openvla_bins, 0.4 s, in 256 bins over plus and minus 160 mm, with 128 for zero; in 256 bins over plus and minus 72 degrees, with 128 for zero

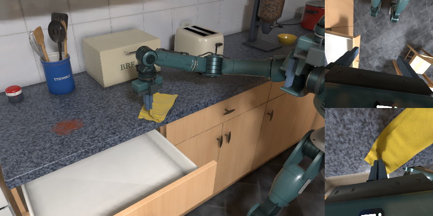R -54 -6 1045, 1 84 54, 78 -34 53, 2. L 350 -39 621, 1 84 54, 57 44 -69, 110. Camera 1503, -1 -84 -54

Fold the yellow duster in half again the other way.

121 141 130 128 136 133 0 128 128 128 128 128 128 255
